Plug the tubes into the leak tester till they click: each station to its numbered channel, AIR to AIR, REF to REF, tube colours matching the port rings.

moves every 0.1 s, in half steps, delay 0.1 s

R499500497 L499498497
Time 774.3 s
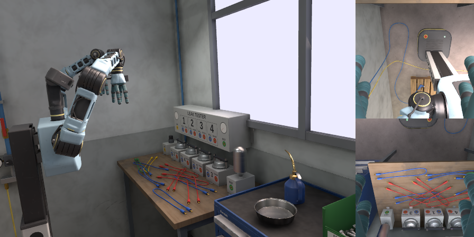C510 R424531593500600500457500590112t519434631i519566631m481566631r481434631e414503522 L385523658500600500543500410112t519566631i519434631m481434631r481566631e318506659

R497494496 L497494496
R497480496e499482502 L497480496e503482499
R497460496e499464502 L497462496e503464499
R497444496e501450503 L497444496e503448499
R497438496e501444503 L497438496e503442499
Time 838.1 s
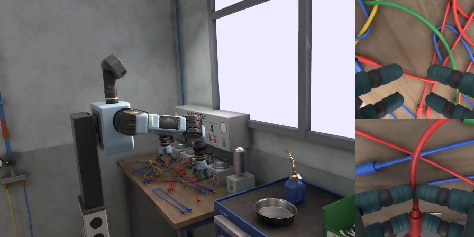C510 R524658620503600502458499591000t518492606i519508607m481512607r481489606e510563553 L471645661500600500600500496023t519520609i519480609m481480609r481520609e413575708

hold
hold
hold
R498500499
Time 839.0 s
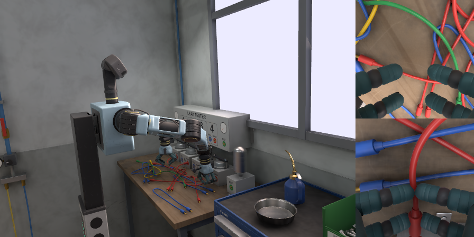C510 R530663620504600502454500589000t518492606i519508607m481512607r481489606e508568556 L471645661500600500600500496023t519520609i519480609m481480609r481520609e413575708

R514496509
R516498508
R516498508
R517498506
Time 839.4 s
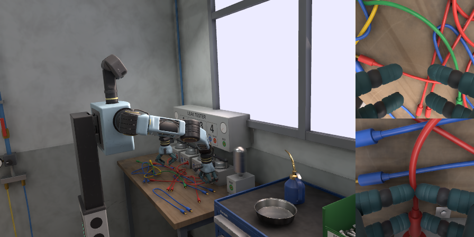C510 R532662622504600501454500589000t518492606i519508607m481512607r481489606e507569559 L471645661500600500600500496023t519520609i519480609m481480609r481520609e413575708

R517498506
R521498508
R520498510
R522498510
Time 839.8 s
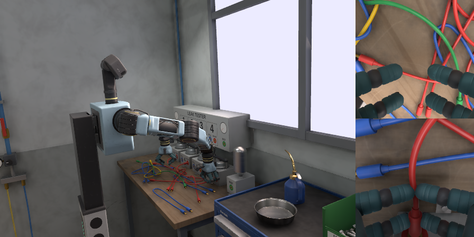C510 R534662623504600501454501589000t518492606i519508607m481512607r481489606e506570560 L471644661500600500600500496023t519520609i519480609m481480609r481520609e413575708

R526498510
hold
hold
hold
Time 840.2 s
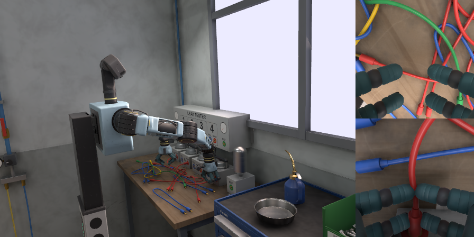C510 R535662623504600501454501589000t518492606i519508607m481512607r481489606e505571562 L471644661500600500600500496023t519520609i519480609m481480609r481520609e413575708

hold
hold
R506498501499500502500t500513489i500480479m500479479r500520480
R497498496t500504496i500490490m500488490r500511491
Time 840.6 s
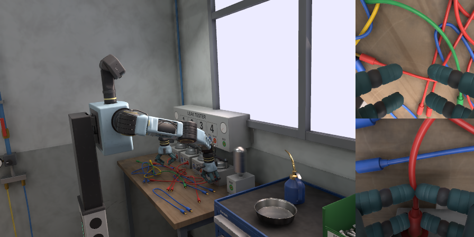C510 R535662623504600502454500589000t518492606i519508607m481512607r481489606e505571562 L471644661500600500600500496023t519520609i519480609m481480609r481520609e413575708

R495500496t500492502i500505500m500502500r500497501
Rt500488503i500511502m500507502r500492502
R495498496t500487504i500513503m500508503r500492503
R492496494t500492502i500511502m500508502r500492502e504492502
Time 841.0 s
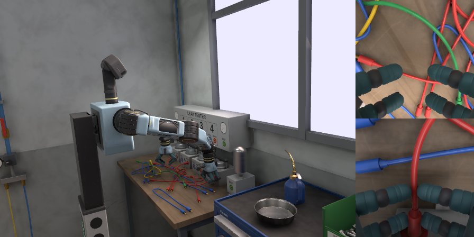C510 R535662624504600502453500589009t518487607i519512607m481514607r481485607e506570561 L472645661499600500600501496023t519520609i519480609m481480609r481520609e413575708

R486488493t500498500i500505501m500503501r500497501
R481476489t500501500i500501500
R473452478i500499500m500499500r500501500
R467430462500504500500
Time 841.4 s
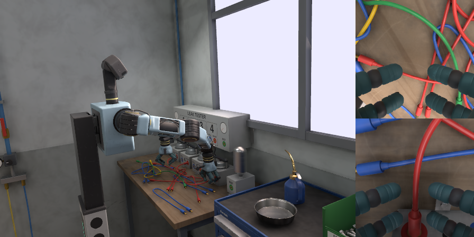C510 R534661623504600501454500589025t518480609i519521609m481520609r481479609e507568560 L471644661500600500600500496023t519520609i519480609m481480609r481520609e413575709

R463426438499530502500
R461434419499558502500
R464452409498582504500e512454415
R469466412498594504500
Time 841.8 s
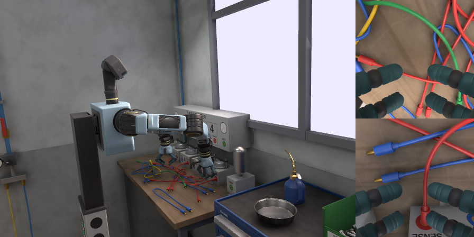C510 R529651615504600501464500593023t518480609i519520609m481520609r481480609e511560549 L471645661500600500600500496023t519520609i519480609m481480609r481520609e413575709

R474478416498598504500
R476484422500600504500
R478486422500600504500
R478486421500600504500e491484427
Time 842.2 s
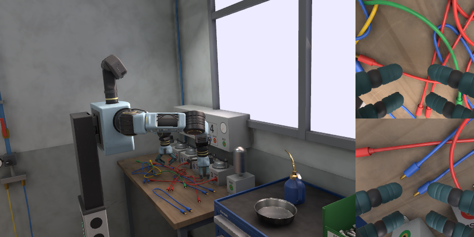C510 R525647602503600499514500599023t518480609i519520609m481520609r481480609e511555536 L471645661500600500600500496023t519520609i519480609m481480609r481520609e413575708

R477486415500600504500
R473484409501596503500
R471484404499578502500
R472484406499554502500
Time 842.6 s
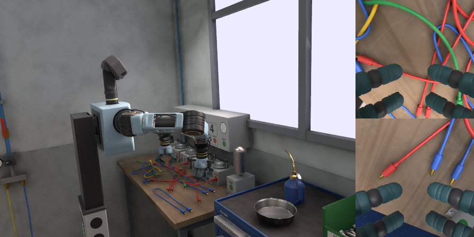C510 R522644589500600500563500578023t518480609i519520609m481520609r481480609e509553523 L471645661500600500600500496023t519520609i519480609m481480609r481520609e413575709

R479488432499530502500
R488492461
hold
hold
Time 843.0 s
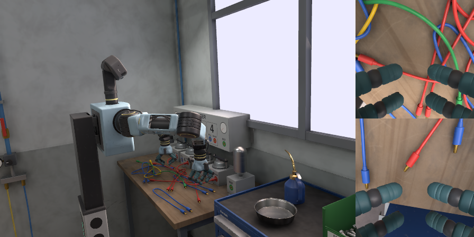C510 R518642578499600500579500561023t518480609i519520609m481520609r481480609e505552511 L471644661500600500600500496023t519520609i519480609m481480609r481520609e413575709

hold
hold
B500501500
B500508500
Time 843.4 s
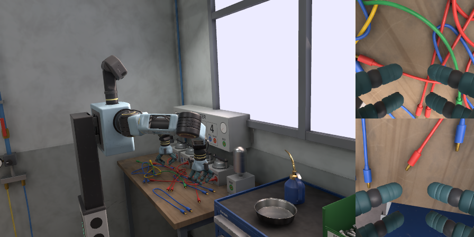C510 R518642577499600500580501561023t518480609i519520609m481520609r481480609e504552511 L471645661500600500600500496023t519520609i519480609m481480609r481520609e413575709

B500522500
R496498505 B501538500
B501549500
B501554501
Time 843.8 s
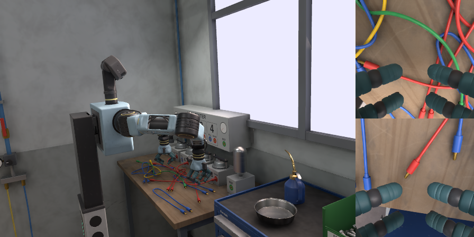C510 R515643583499600500580501561023t518480609i519520609m481520609r481480609e501552518 L469644667499600500600501496023t519520609i519480609m481480609r481520609e409575716

B500552501
B500544500
B500532499
B501516500
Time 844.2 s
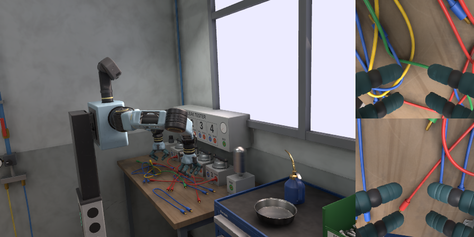C510 R505642605499600499579501561023t518480609i519520609m481520609r481480609e492552538 L458645689500600499600500496023t519520609i519480609m481480609r481520609e400575735

hold
hold
hold
hold
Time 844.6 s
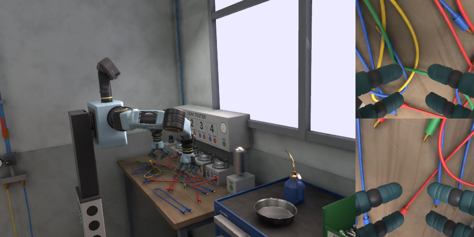C510 R504643607499600500579501561023t518480609i519520609m481520609r481480609e490552541 L457644691500600500600500496023t519520609i519480609m481480609r481520609e399575739

hold
hold
hold
R499500497
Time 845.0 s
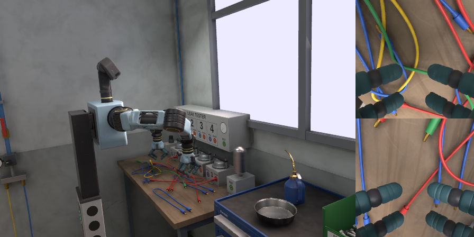C510 R504642608499600500579501561023t518480609i519520609m481520609r481480609e491552541 L457645692500600500600500496023t519520609i519480609m481480609r481520609e399575739

hold
hold
hold
R520512496
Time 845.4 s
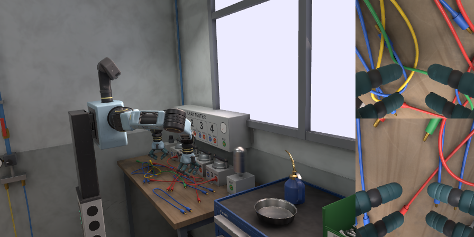C510 R504642608499600500579501561023t518480609i519520609m481520609r481480609e490552541 L457644692500600500600500496023t519520609i519480609m481480609r481520609e399575739

R545528491
R570544485501500498500
R583552480
R580552481
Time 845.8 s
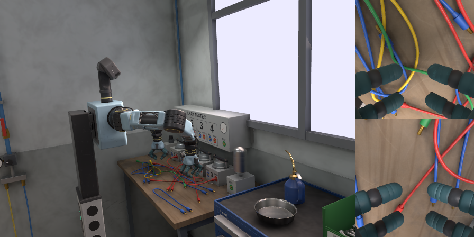C510 R509646607499600500579501561023t518480609i519520609m481520609r481480609e491553543 L457644692500600500600500496023t519520609i519480609m481480609r481520609e399575739

R570544483
R547530490
hold
hold
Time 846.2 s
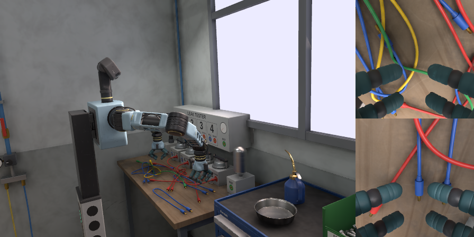C510 R521653604499600500579501561023t518480609i519520609m481520609r481480609e492557546 L457645692500600500600500496023t519520609i519480609m481480609r481520609e399575739

hold
hold
R498498499
R498502499
R498520504
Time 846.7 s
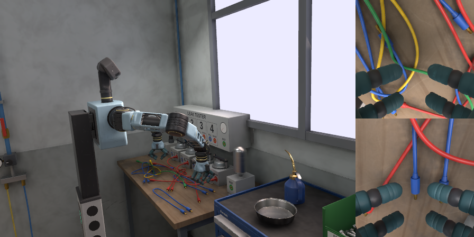C510 R522654604500600500579500561023t518480609i519520609m481520609r481480609e493557547 L457644692500600500600500496023t519520609i519480609m481480609r481520609e399575739

R498540508502502501500
R497556512e508526533
R497564512504502500500e507530532
R497562507503500499500e508530535
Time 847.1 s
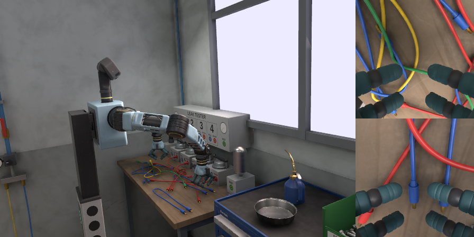C510 R522660605499600501580500560023t518480609i519520609m481520609r481480609e493560549 L457644692500600500600500496023t519520609i519480609m481480609r481520609e399575739

R498556504
R497544501
R497532501
R497520501
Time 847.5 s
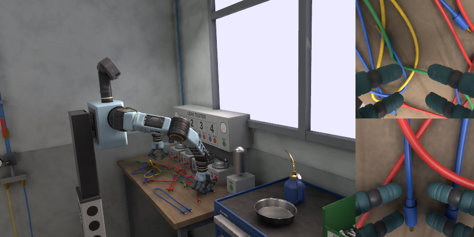C510 R522669606499600501580500560023t518480609i519520609m481520609r481480609e494564554 L457644692500600500600500496023t519520609i519480609m481480609r481520609e399575739

hold
Rt500505500i500495500m500496501r500504501
hold
Rm500496501r500504501
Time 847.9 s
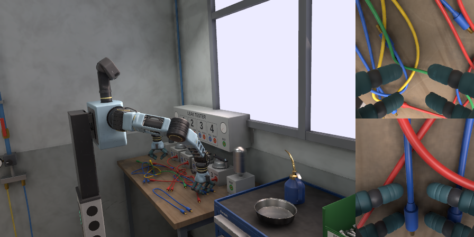C510 R522670606500600502580499560019t518483608i519518609m481517608r481482608e494565554 L457644692500600500600500496023t519520609i519480609m481480609r481520609e399575739

Rt500504501i500496501m500496501r500504501
Rt500504501i500496501m500496501r500504501
Rt500504501i500496501m500501501r500499501
Rt500504501i500496501
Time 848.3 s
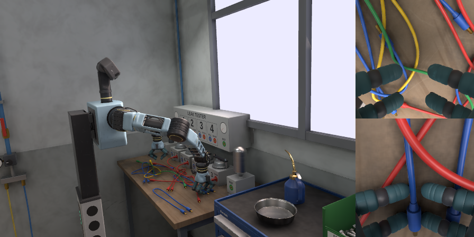C510 R522670606500600502580499560009t518488609i519513609m481513608r481486608e494565554 L457644692500600500600500496023t519520609i519480609m481480609r481520609e399575739

Rt500505501i500496501
Ri500496500
Rt500501500i500498500
Rt500506495i500489493m500489494r500511494
